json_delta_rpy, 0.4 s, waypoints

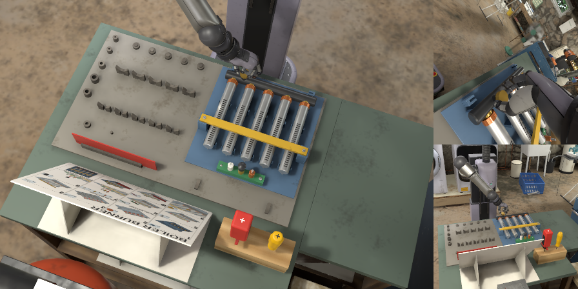R 367 56 80, 4 0 -100, -20 98 -1, 19, tips 12 23 104, 20 54 105, 4 56 105, -9 36 47. Base. Camera 1118 200 1344, -37 -11 -92, -33 94 3

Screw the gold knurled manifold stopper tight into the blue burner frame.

{"arm": {"position": {"x": 1.1, "y": 2.2, "z": 0.6}, "rotation": {"roll": 0.5, "pitch": 0.1, "yaw": -61.5}, "grip": 0.05, "thumb": {"thumb_x": 1.8, "thumb_y": 19.4, "thumb_z": -6.7}, "index": {"index_x": -1.9, "index_y": -11.4, "index_z": -3.8}, "middle": {"middle_x": 0.0, "middle_y": -10.4, "middle_z": -3.8}, "ring": {"ring_x": 0.0, "ring_y": -0.4, "ring_z": 0.7}}, "base": {"forward": 0.0, "left": -0.1, "turn_left": 0.0}}
